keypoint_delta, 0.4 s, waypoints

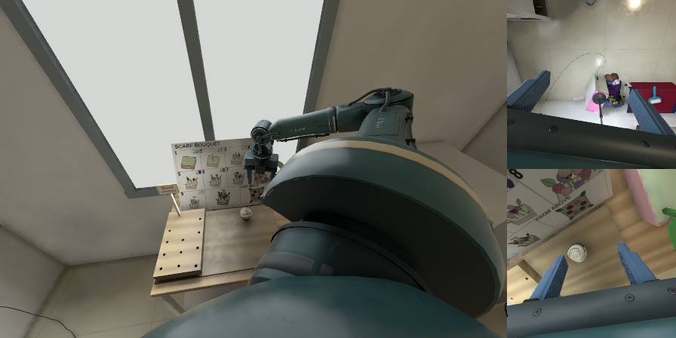R 28 471 485, 0 100 0, 99 0 -16, 71. L -385 234 -236, 1 100 0, -8 0 -100, 110. Base. Head -57 40. Camera 653, 0 64 77, 100 0 0

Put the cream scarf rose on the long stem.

R449554463500500475501500524 L500500500
